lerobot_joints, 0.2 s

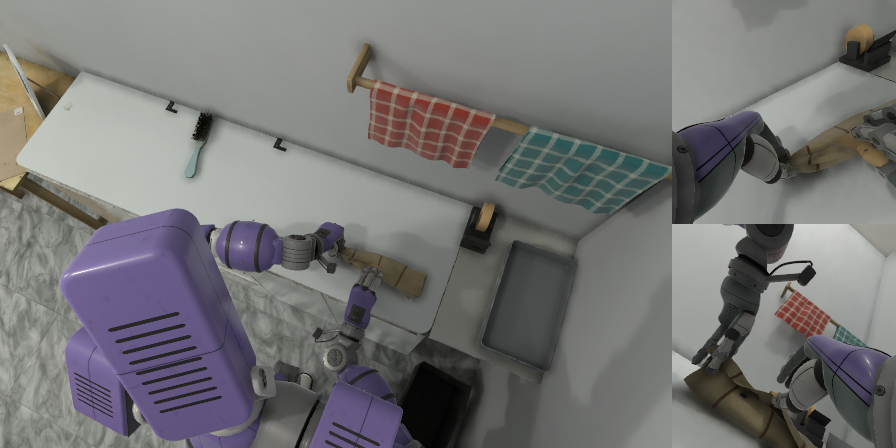R joints 12 28 -56 103 -98 -62 110, 400 -78 871, 88 -1 -47, 47 0 88, 16, tips 15 31 125, 21 62 125, 4 62 125, -13 63 122. L joints 67 35 -82 112 21 -70 85, 438 25 848, -7 -19 -98, -100 1 7, 0, tips 16 -36 126, 21 -50 126, 4 -49 126, -13 -47 122. Torso joints 484. Base. Camera 144 -190 1965, 30 21 -93, 39 -92 -8
{"right_j1.pos": 12.4, "right_j2.pos": 28.0, "right_j3.pos": -55.9, "right_j4.pos": 103.4, "right_j5.pos": -97.9, "right_j6.pos": -62.0, "right_j7.pos": 110.4, "right_grip.pos": 17, "right_thumb_x.pos": 14.8, "right_thumb_y.pos": 31.2, "right_thumb_z.pos": 125.0, "right_index_x.pos": 20.7, "right_index_y.pos": 62.2, "right_index_z.pos": 125.5, "right_middle_x.pos": 4.3, "right_middle_y.pos": 62.4, "right_middle_z.pos": 125.4, "right_ring_x.pos": -12.8, "right_ring_y.pos": 63.0, "right_ring_z.pos": 121.9, "left_j1.pos": 67.4, "left_j2.pos": 35.1, "left_j3.pos": -81.9, "left_j4.pos": 111.6, "left_j5.pos": 21.4, "left_j6.pos": -70.4, "left_j7.pos": 84.7, "left_grip.pos": 0, "left_thumb_x.pos": 15.6, "left_thumb_y.pos": -36.4, "left_thumb_z.pos": 125.6, "left_index_x.pos": 21.4, "left_index_y.pos": -50.5, "left_index_z.pos": 125.7, "left_middle_x.pos": 4.0, "left_middle_y.pos": -48.8, "left_middle_z.pos": 126.5, "left_ring_x.pos": -12.9, "left_ring_y.pos": -47.5, "left_ring_z.pos": 121.8, "t1.pos": 484.0, "forward.pos": 0.0, "left.pos": 0.0, "turn_left.pos": 0.0}

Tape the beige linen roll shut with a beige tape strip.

{"right_j1.pos": 12.8, "right_j2.pos": 27.8, "right_j3.pos": -55.8, "right_j4.pos": 103.2, "right_j5.pos": -98.2, "right_j6.pos": -62.0, "right_j7.pos": 110.7, "right_grip.pos": 16, "right_thumb_x.pos": 15.0, "right_thumb_y.pos": 31.5, "right_thumb_z.pos": 125.0, "right_index_x.pos": 21.1, "right_index_y.pos": 62.9, "right_index_z.pos": 125.2, "right_middle_x.pos": 4.1, "right_middle_y.pos": 62.6, "right_middle_z.pos": 125.0, "right_ring_x.pos": -12.8, "right_ring_y.pos": 63.1, "right_ring_z.pos": 121.8, "left_j1.pos": 69.5, "left_j2.pos": 34.2, "left_j3.pos": -80.8, "left_j4.pos": 108.9, "left_j5.pos": 29.3, "left_j6.pos": -71.0, "left_j7.pos": 81.1, "left_grip.pos": 0, "left_thumb_x.pos": 15.7, "left_thumb_y.pos": -47.3, "left_thumb_z.pos": 122.2, "left_index_x.pos": 20.6, "left_index_y.pos": -43.5, "left_index_z.pos": 123.5, "left_middle_x.pos": 4.0, "left_middle_y.pos": -44.4, "left_middle_z.pos": 124.1, "left_ring_x.pos": -12.9, "left_ring_y.pos": -47.4, "left_ring_z.pos": 121.8, "t1.pos": 484.0, "forward.pos": 0.0, "left.pos": 0.0, "turn_left.pos": 0.0}
